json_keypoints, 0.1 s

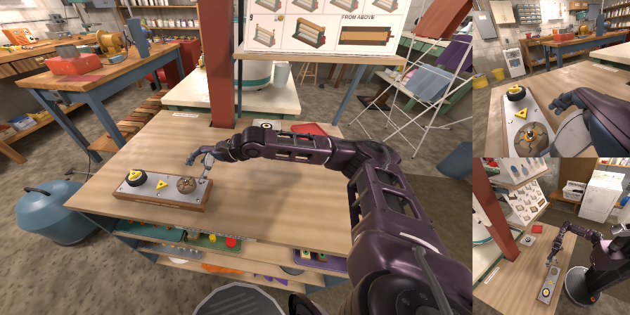R 461 13 900, -23 68 -69, 95 32 0, 71, tips 13 -3 105, 20 81 106, 5 81 105, -8 33 56, -18 33 50. Base. Head -15 44. Camera 130 -24 1260, 69 -19 -70, -27 -96 0
{"arm": {"points": [489.2, -69.0, 982.9, 417.9, -1.7, 899.9, 504.3, 27.8, 899.8], "thumb": [13.0, -2.6, 104.5], "index": [20.1, 81.3, 105.6], "middle": [5.0, 81.2, 105.0], "ring": [-8.2, 33.4, 55.5], "little": [-18.2, 32.8, 49.9]}, "base": [0.0, 0.0, 0.000], "head": [-0.269, 0.775]}

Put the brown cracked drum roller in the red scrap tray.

{"arm": {"points": [483.8, -50.3, 964.6, 412.3, 16.7, 881.6, 499.0, 46.4, 881.5], "thumb": [13.1, -2.5, 104.5], "index": [20.1, 81.1, 105.6], "middle": [5.0, 81.7, 105.1], "ring": [-8.2, 33.3, 55.5], "little": [-17.7, 33.2, 49.1]}, "base": [-0.2, 0.0, 0.000], "head": [-0.267, 0.774]}
